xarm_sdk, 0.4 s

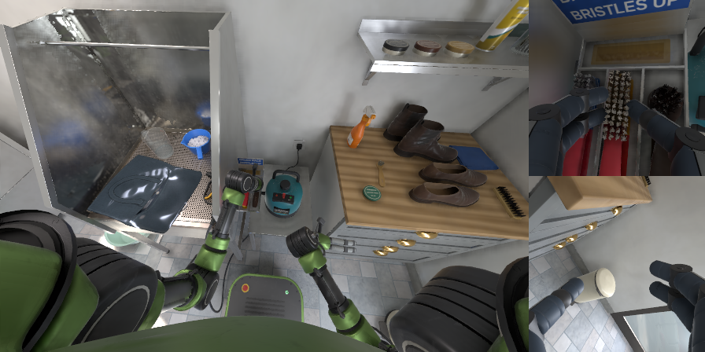R 303 -282 906, 8 -94 -33, -38 -34 86, 66, tips 0 -42 145, 12 41 146, -12 40 146. L 565 123 890, 57 29 -77, 3 -94 -33, 16, tips 0 17 145, 12 -17 147, -12 -16 146. Base. Head 5 55. Camera 104 6 1607, 57 5 -82, 9 -100 0
right.set_servo_cartesian([303.1, -282.1, 905.8, 111.2, -22.4, -3.6])
right.set_gripper_position(444)
right.move_thumb(0.0, -42.5, 145.2)
right.move_index(11.5, 40.6, 146.4)
right.move_middle(-11.5, 40.5, 146.4)
left.set_servo_cartesian([565.2, 122.9, 890.1, -156.5, -32.9, -11.7])
left.set_gripper_position(110)
left.move_thumb(0.0, 17.1, 145.3)
left.move_index(11.5, -16.5, 146.8)
left.move_middle(-11.5, -16.0, 145.8)
base.move(0.0, 0.0, 0.0)
head.move(4.9, 55.0)

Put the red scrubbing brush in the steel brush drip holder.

right.set_gripper_position(447)
right.move_thumb(0.0, -41.8, 145.3)
right.move_index(11.5, 40.8, 146.4)
right.move_middle(-11.5, 41.1, 146.4)
left.set_servo_cartesian([565.4, 122.7, 884.6, -156.5, -32.9, -11.7])
left.set_gripper_position(11)
left.move_thumb(0.0, -2.2, 137.3)
left.move_index(11.5, 2.8, 138.8)
left.move_middle(-11.5, 0.8, 138.7)
base.move(0.0, -0.1, 0.0)
